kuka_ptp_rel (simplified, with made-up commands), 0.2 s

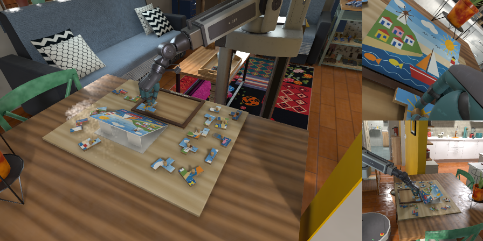R joints 39 73 36 15 -37 -25, 550 -347 57, 2 -1 -100, 92 -39 2, 0, tips 16 40 122, 19 62 123, 6 37 87, -9 31 78, -19 32 70. Torso joints 702. Base. Camera 1240 93 596, -72 -31 -63, -39 92 0

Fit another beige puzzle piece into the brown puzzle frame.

PTP_REL {A1 0.44, A2 -0.79, A3 -0.9, A4 2.39, A5 1.24, A6 -2.94}
